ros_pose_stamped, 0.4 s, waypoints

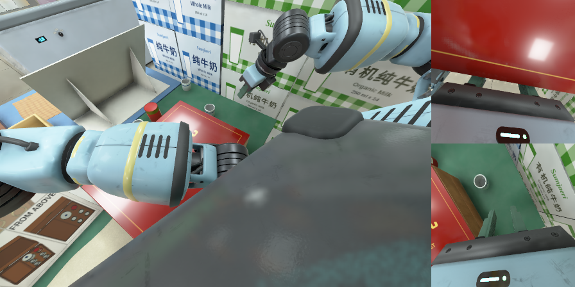R 460 -371 162, 41 2 -91, 6 -100 0, 32. L 254 -111 54, 4 2 -100, 35 -94 0, 60. Base. Head -36 58. Camera 186 -40 492, 42 -31 -85, -59 -80 0
right_pose: {position: {x: 0.4604, y: -0.3711, z: 0.1620}, orientation: {x: -0.978, y: -0.030, z: -0.208, w: 0.006}}
right_gripper: {position: 0.0317}
left_pose: {position: {x: 0.2540, y: -0.1109, z: 0.0540}, orientation: {x: -0.984, y: -0.175, z: -0.021, w: 0.004}}
left_gripper: {position: 0.0599}
base: {forward: 0.0000, left: 0.0000, turn_left: 0.000}
head: {pan: -0.636, tilt: 1.015}

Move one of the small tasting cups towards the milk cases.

right_pose: {position: {x: 0.4609, y: -0.3716, z: 0.1620}, orientation: {x: -0.978, y: -0.030, z: -0.208, w: 0.006}}
left_pose: {position: {x: 0.2557, y: -0.1121, z: 0.0481}, orientation: {x: -0.984, y: -0.175, z: -0.018, w: 0.002}}
left_gripper: {position: 0.0850}
base: {forward: -0.0002, left: 0.0001, turn_left: 0.000}
